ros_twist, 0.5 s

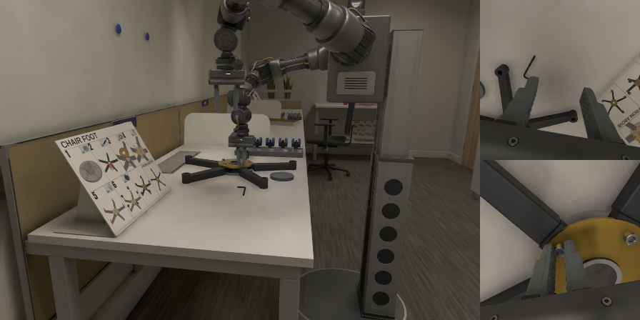R 485 -85 57, -1 0 -100, 100 7 -1, 12. L 450 280 332, 0 0 -100, 89 46 0, 50. Base. Camera 142 1365 429, 23 -94 -24, -97 -24 0

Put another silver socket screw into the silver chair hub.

right_twist: {linear: {x: -0.001, y: 0.000, z: -0.001}, angular: {x: 0.00, y: 0.00, z: -2.12}}
right_gripper: {position: 0.000}
left_twist: {linear: {x: 0.000, y: 0.000, z: 0.000}, angular: {x: 0.00, y: 0.00, z: 0.00}}
left_gripper: {position: 0.050}
cmd_vel: {linear: {x: 0.000, y: 0.000}, angular: {z: 0.000}}
